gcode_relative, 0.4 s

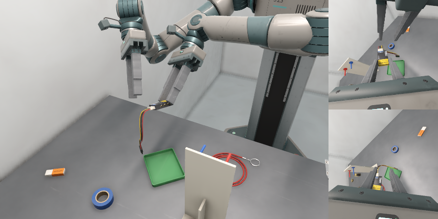R 751 -269 263, 55 42 -72, -32 -69 -65, 46. L 697 -193 235, 83 3 -56, -30 -82 -49, 39. Camera 1181 159 664, -63 -47 -62, -57 82 -5

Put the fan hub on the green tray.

T1 G91 G1 X15.6 Y-13.2 Z-0.6 A4.7 B-1.1 C1.5 S45.8
T2 G91 G1 X47.2 Y17.4 Z4.6 A-13.9 B7.2 C15.7 S29.1
